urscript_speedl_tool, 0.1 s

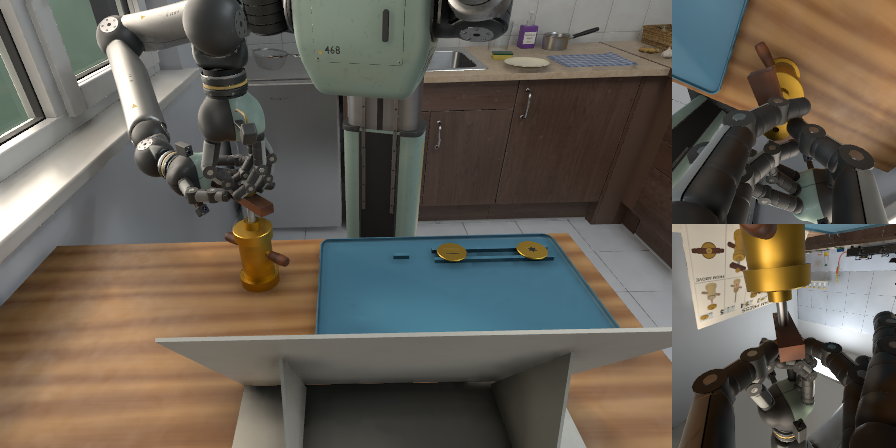R -190 340 624, 77 0 -64, 64 0 77, 21, tips 0 -14 144, 23 85 142, 0 25 148, -23 78 145. L -156 309 587, -1 100 2, -92 0 -39, 19, tips 0 12 143, 23 13 140, 0 -25 147, -23 10 140. Base. Camera 505, -2 55 84, 100 3 0

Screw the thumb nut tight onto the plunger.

speedl(in_tool([0.000, 0.000, 0.000, 0.00, 0.00, 0.00]), a=5) # right
rq_move(211) # right
set_thumb([0.000, -0.020, 0.003]) # right
set_index([0.000, 0.000, 0.000]) # right
set_middle([0.000, 0.012, 0.009]) # right
set_ring([0.000, 0.000, 0.000]) # right
speedl(in_tool([0.004, 0.012, 0.009, 0.00, 0.00, 0.00]), a=5) # left
rq_move(246) # left
set_thumb([0.000, 0.000, 0.000]) # left
set_index([0.000, 0.000, 0.000]) # left
set_middle([0.000, 0.000, 0.000]) # left
set_ring([0.000, 0.000, 0.000]) # left
set_base([0.000, 0.000, 0.00])
